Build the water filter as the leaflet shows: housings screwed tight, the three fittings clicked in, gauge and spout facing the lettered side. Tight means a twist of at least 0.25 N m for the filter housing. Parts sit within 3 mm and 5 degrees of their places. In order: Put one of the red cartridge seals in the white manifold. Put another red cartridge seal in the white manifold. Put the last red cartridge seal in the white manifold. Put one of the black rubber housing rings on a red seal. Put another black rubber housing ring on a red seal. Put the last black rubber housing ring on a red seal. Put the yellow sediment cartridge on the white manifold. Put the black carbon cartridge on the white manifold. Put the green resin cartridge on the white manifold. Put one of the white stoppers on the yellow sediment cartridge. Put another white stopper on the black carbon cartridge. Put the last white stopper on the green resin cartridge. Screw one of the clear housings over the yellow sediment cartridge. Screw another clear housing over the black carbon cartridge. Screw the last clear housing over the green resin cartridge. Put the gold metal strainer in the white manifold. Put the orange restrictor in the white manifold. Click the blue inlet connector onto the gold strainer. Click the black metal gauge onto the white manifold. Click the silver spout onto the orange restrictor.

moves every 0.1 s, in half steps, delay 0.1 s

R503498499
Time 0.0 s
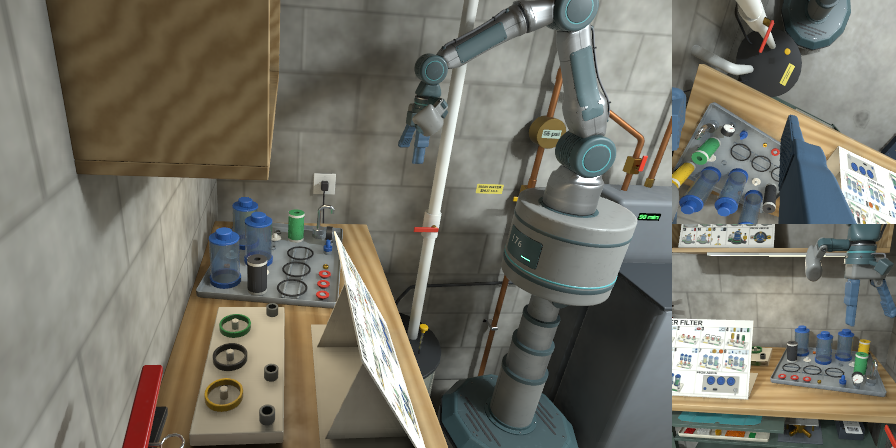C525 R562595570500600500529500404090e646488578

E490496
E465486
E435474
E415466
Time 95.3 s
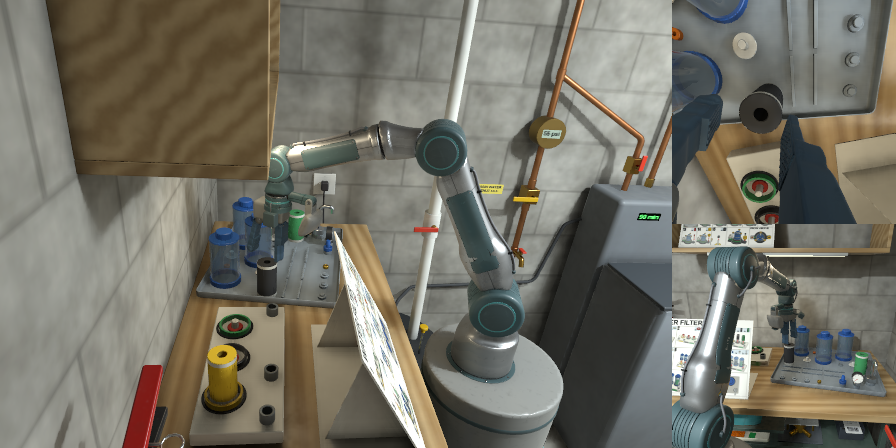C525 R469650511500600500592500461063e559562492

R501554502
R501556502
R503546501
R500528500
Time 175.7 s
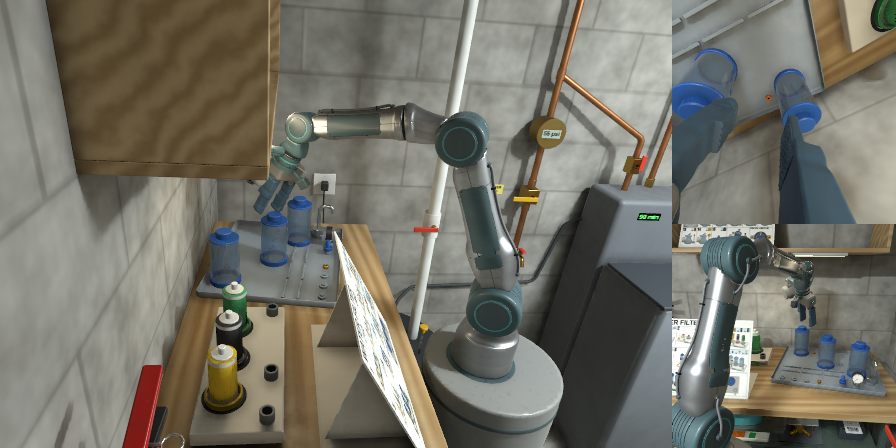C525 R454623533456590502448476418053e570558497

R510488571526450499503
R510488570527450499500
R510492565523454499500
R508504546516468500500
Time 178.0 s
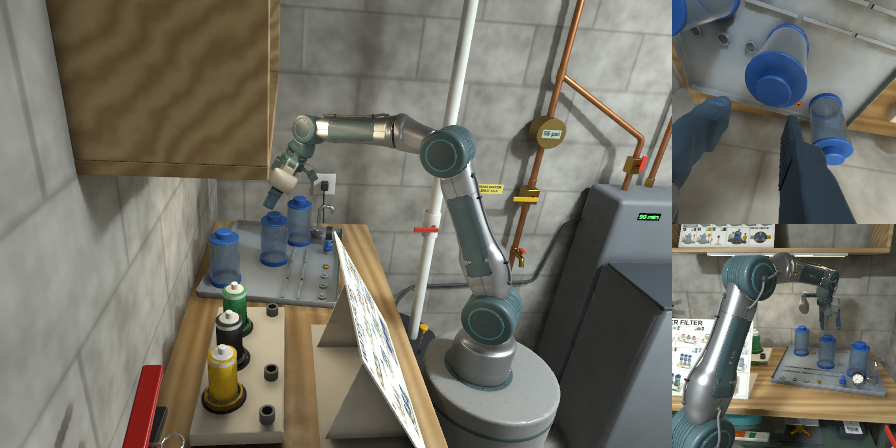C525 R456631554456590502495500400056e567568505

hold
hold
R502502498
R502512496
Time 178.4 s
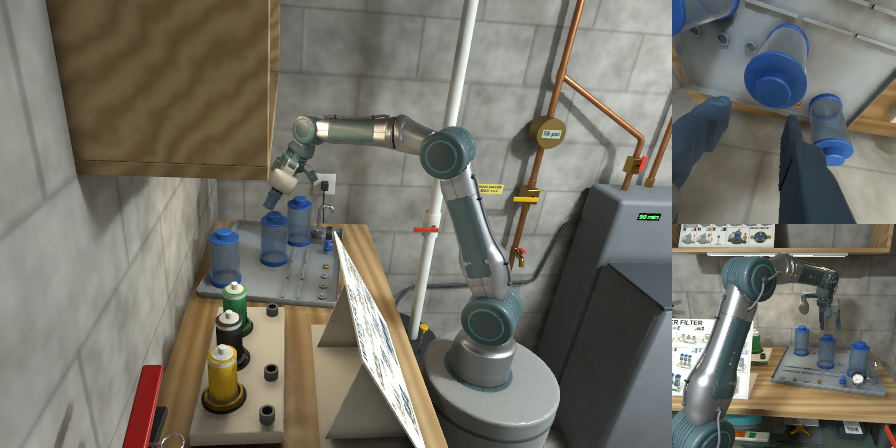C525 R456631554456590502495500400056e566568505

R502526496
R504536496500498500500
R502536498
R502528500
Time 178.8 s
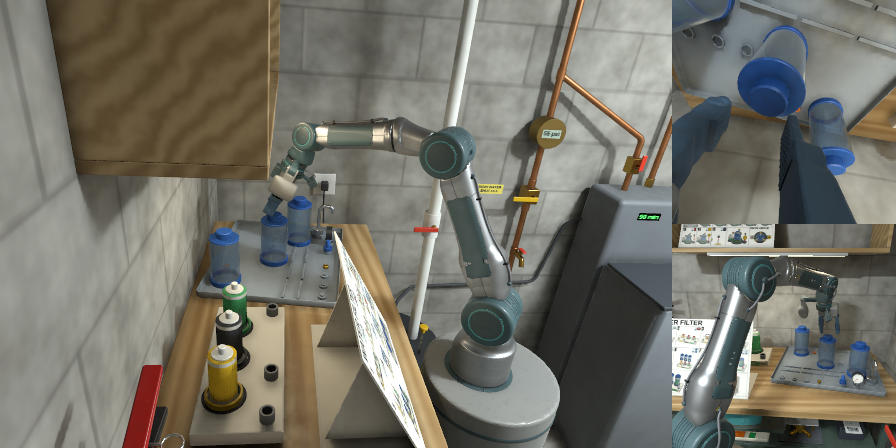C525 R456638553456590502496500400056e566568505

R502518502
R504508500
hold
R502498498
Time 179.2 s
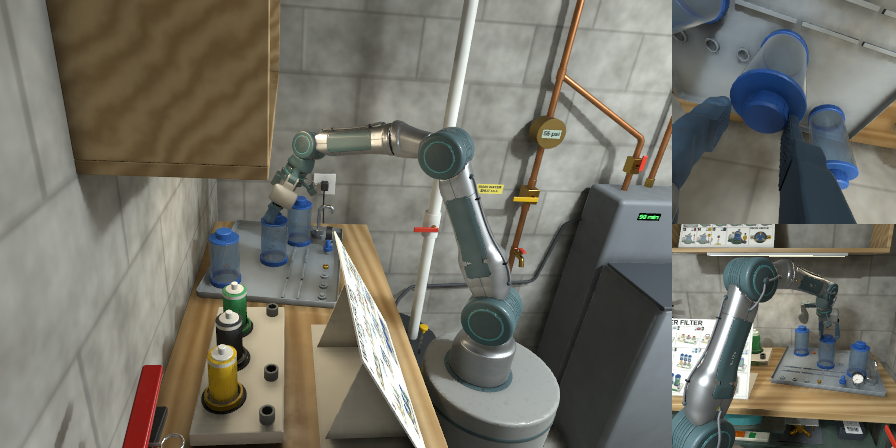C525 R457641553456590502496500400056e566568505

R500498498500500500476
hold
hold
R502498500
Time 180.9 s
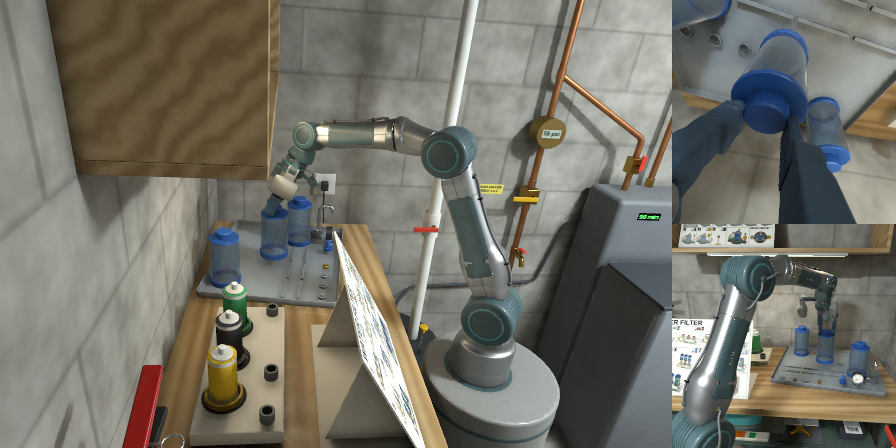C525 R457632549456590501496500400041e570566501

R520456393500496502500
R518458387
R517460388498494502500
R518460386498494502500
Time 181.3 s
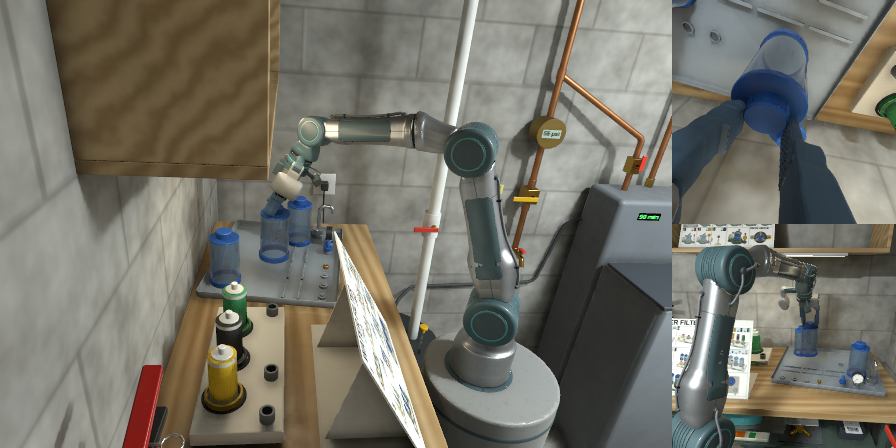C525 R461624526455589501498500400041e580561491

R519460386498494502500
R516460386498492502500
R513462388498490502500
R512462386500490502500
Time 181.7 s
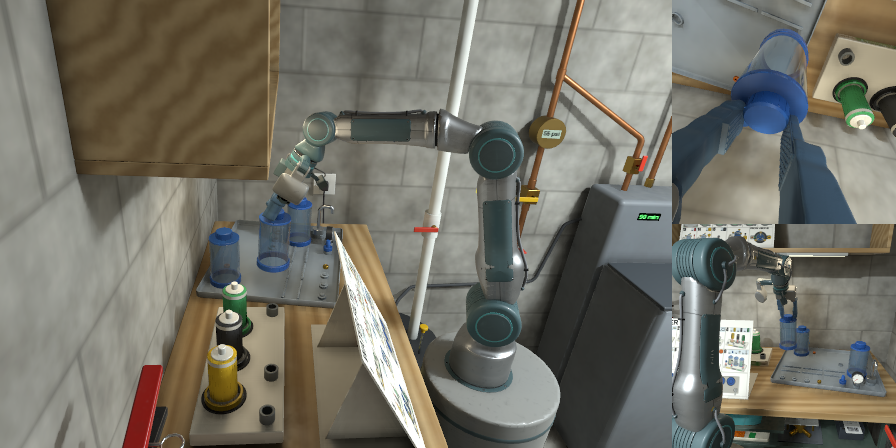C525 R464616501453588498503499400041e588559485

R512460386500490504500
R510460384498490504500
R509464384498488504500
R506468384500488504500
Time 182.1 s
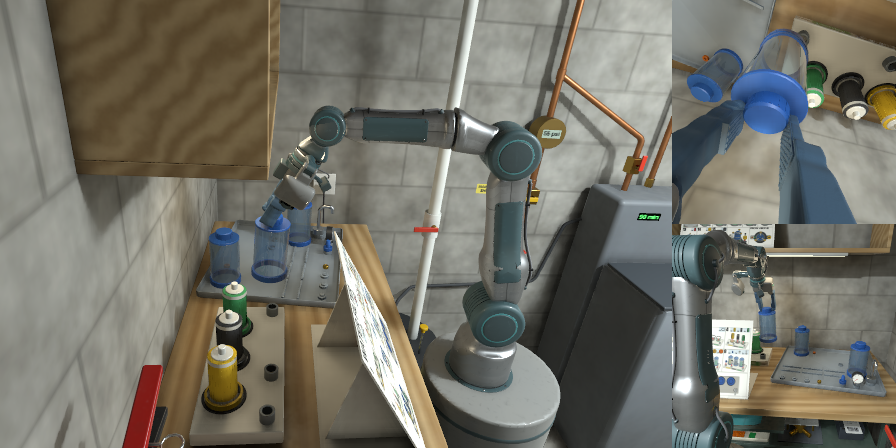C525 R466608476452587495510500400041e592559482

R503470382499488506500
R500474381499486506500
R496480382497484506500
R494484381497484507500
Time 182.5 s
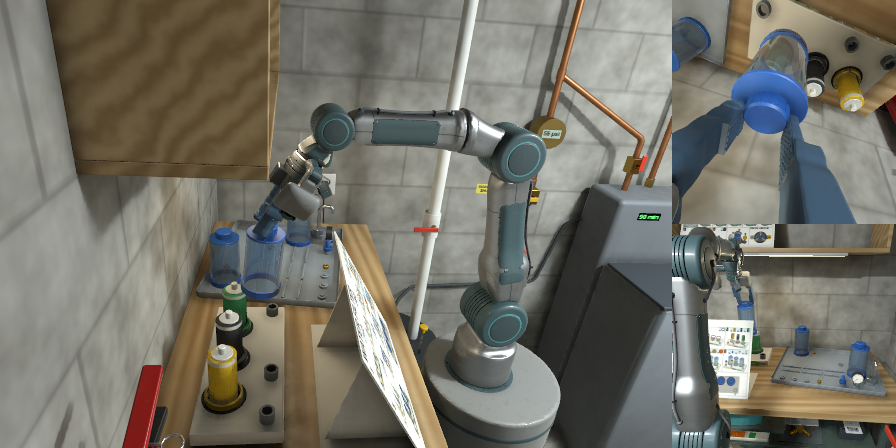C525 R466603450449586491519501402041e590559478

R493490382498484510500
R492492381498486508500
R488494385498486508500
R487496392500486508500
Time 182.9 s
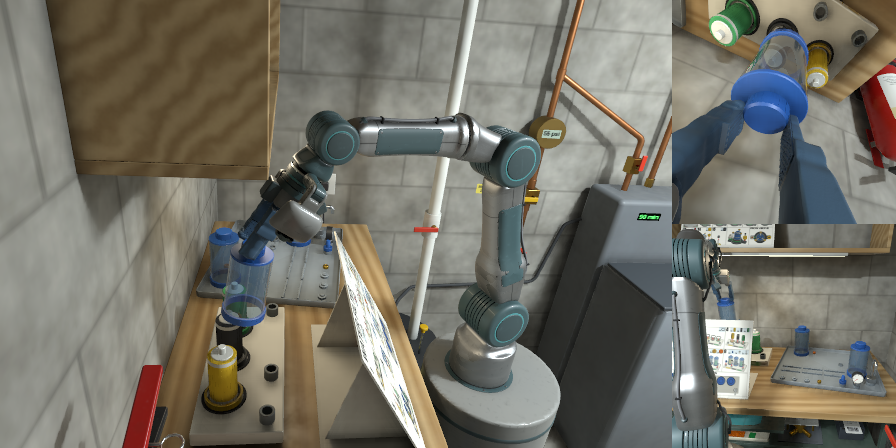C525 R464601424446583485529501404041e584560472

R492494415499488508500
R495494443498490506500
R499494474
hold
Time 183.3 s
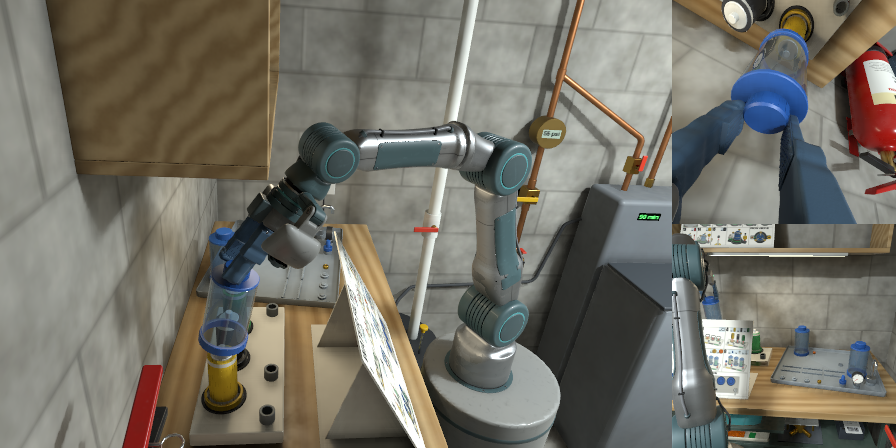C525 R462601408444580480537503407041e580562468

R504496502
hold
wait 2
R503496503
hold
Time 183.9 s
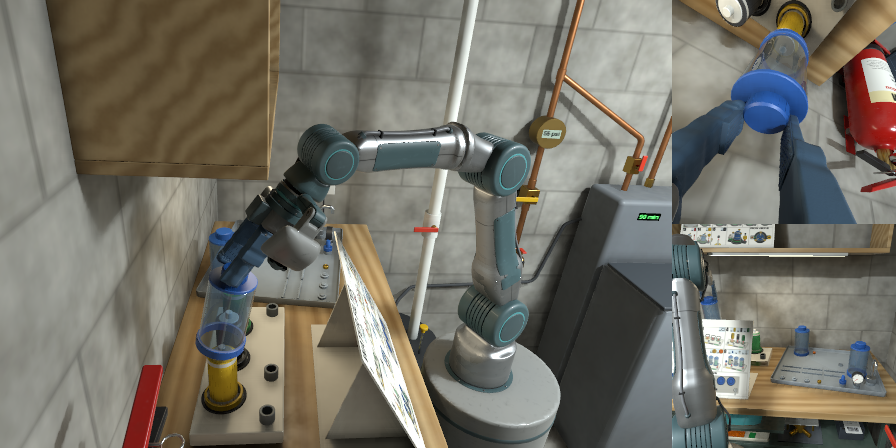C525 R462601408444580480537502407041e580562468

hold
hold
R504510506503496499500
R503528508506492496500
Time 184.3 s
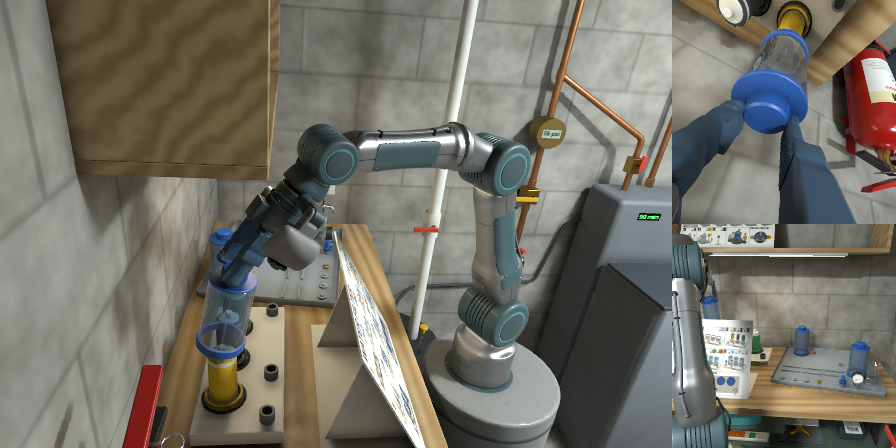C525 R462602408444580480538503407041e580562468

R499538506504488495500
R497540501504484495500
R500542500504482496500
R503544499504480497500
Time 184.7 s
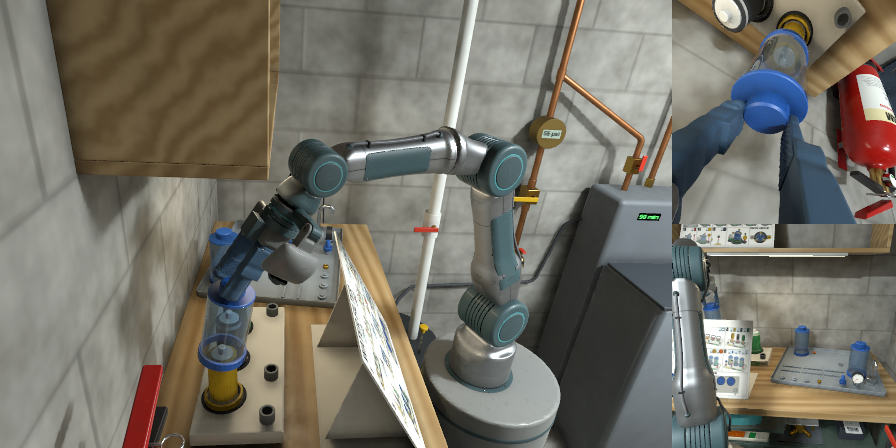C525 R461612408450583476548504413041e577563468

R502542501502478497500
R499542502504476493500
R494542501505472489500
R494538501506470487500
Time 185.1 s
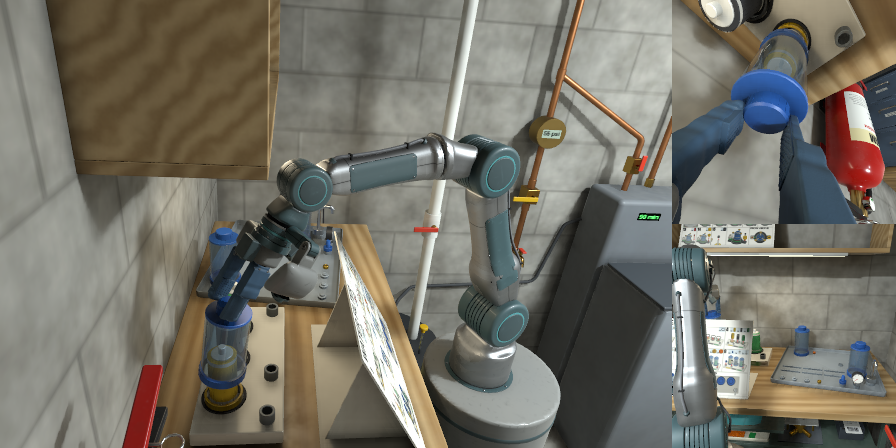C525 R460622408459586470564503423041e572564468

R499528502502468489500
R501518501503468491500
R503508503503472494500
R504504502500480497500
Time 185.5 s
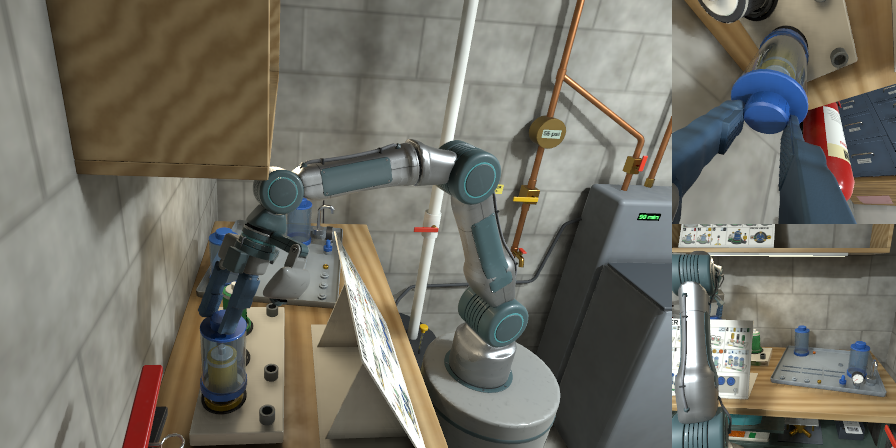C525 R460627408474589464580500440041e565567467

R504500502499490498500
hold
hold
R501504502503500501500
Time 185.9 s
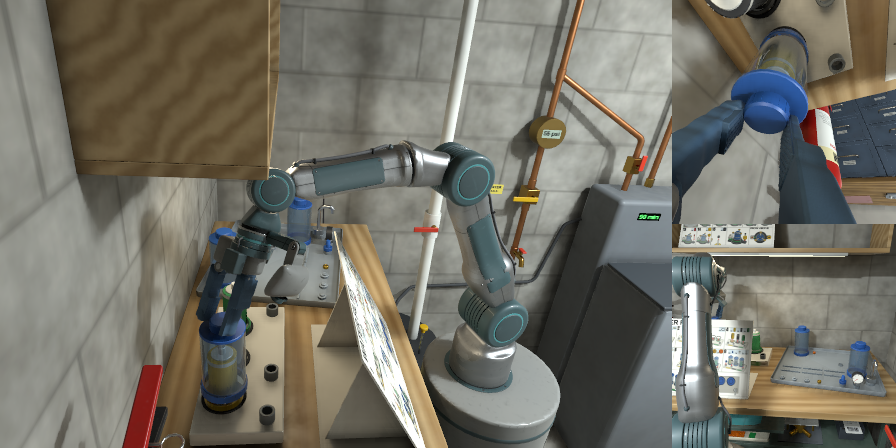C525 R460628408476589462583498444041e564568467

R500514500
R500514500
R502510499500504500500
R500502500500518500500
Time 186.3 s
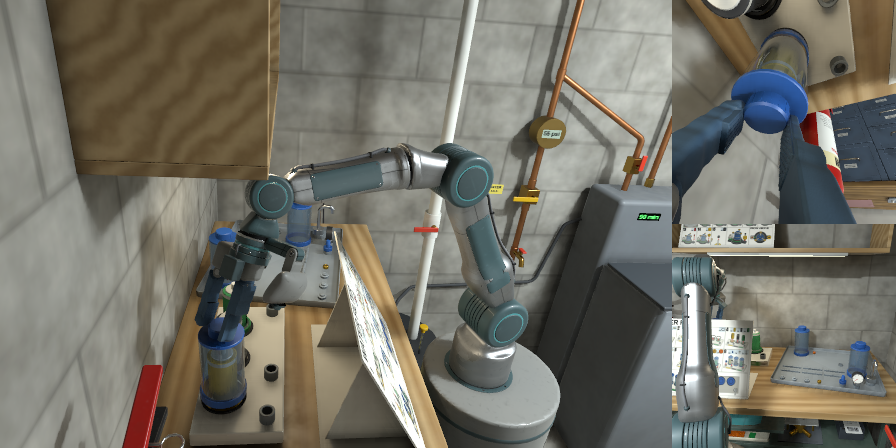C525 R459631408476590463582499443041e563568466

R496500501500536500500
R493500500500550500500
R490500501500558500500
R490500502500560500500
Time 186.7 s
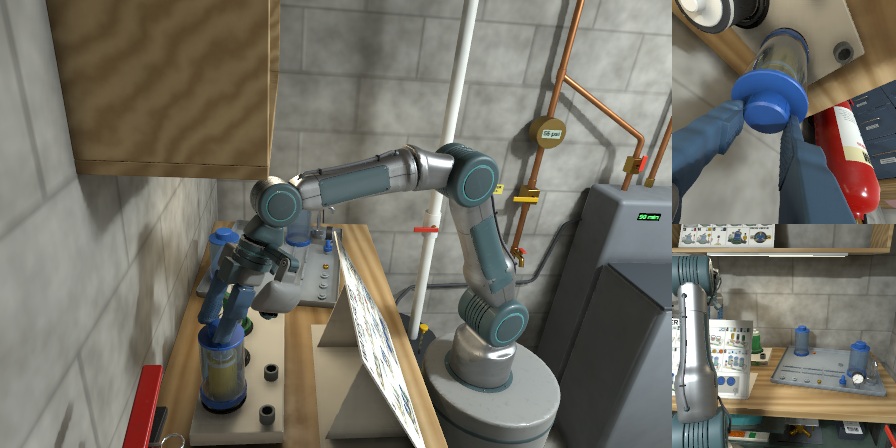C525 R457631407465590474558499419041e565567464

R489500505500562500500
R490500506499562502500
R491500507499562502500
R491500510499562502500
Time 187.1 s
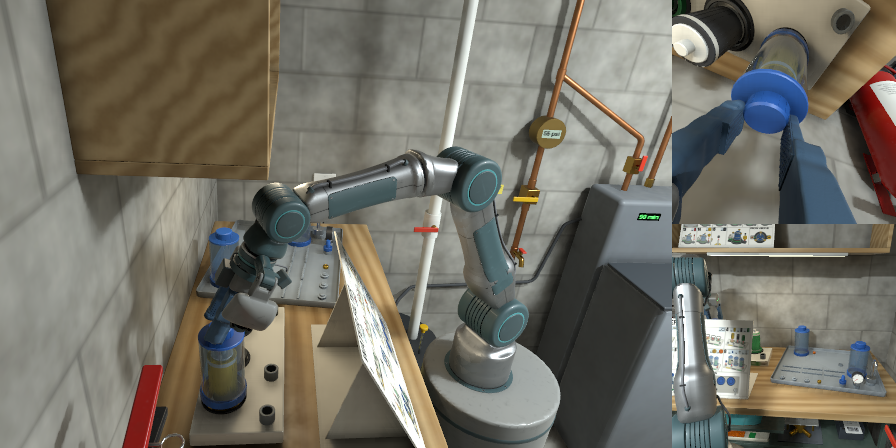C525 R454631408457590492516499401041e564569460

R492500511500562502500
R494500512500562500500
R495500512500560500500
R497500515500560502500
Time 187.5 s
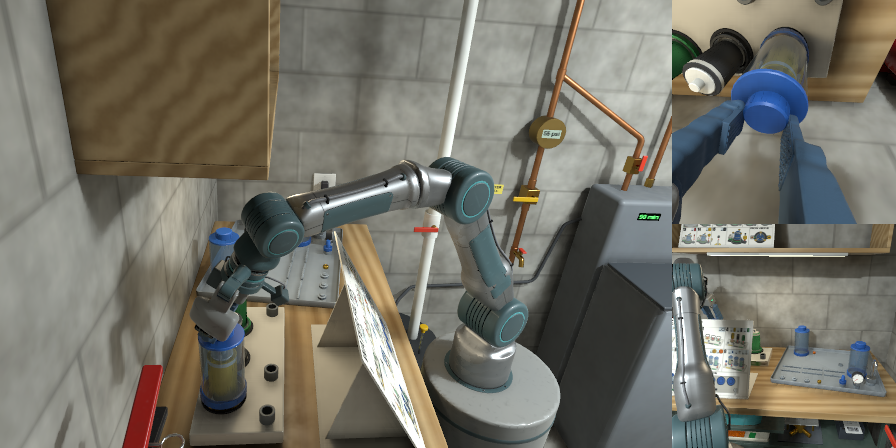C525 R452631410458590512470499405041e559573453

R497500516499562503500
R499500518499562503500
R501500518498560501500
R502500516498554501500
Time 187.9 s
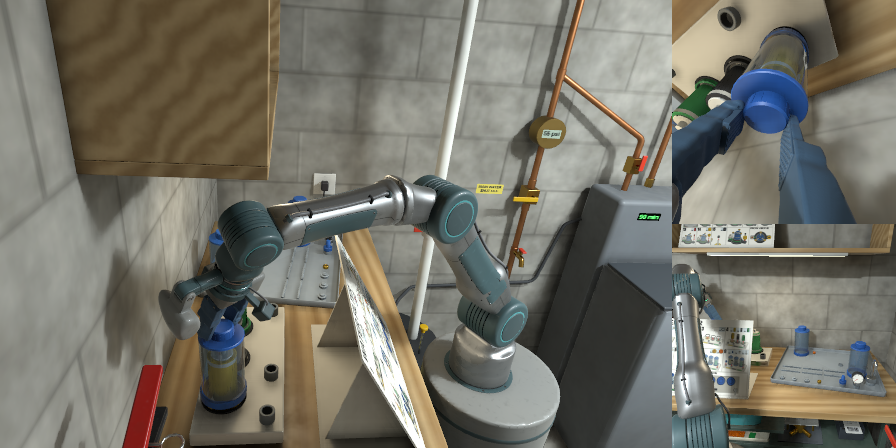C525 R450631413468590530431499428041e550581446

R504500516500546503500
R505500510500526503500
R505500506
hold
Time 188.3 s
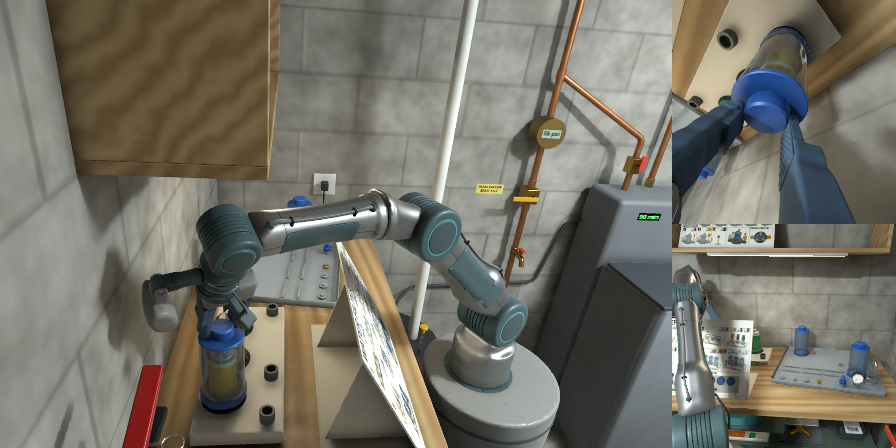C525 R450631414474590536417499444041e546586443

hold
R504502505500500500512
hold
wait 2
R504500498500482500500
